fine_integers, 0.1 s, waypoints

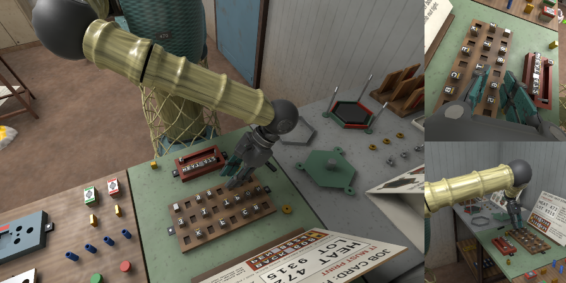R 739 113 943, 9 -55 -83, -99 -17 0, 30. Base. Camera 1083 16 1529, -64 9 -76, 22 97 -6
73860,11272,94261,20522,-17347,6240,3030,0,0,0

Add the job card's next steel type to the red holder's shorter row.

77235,14743,93481,20616,-17378,6393,3031,2,1,7
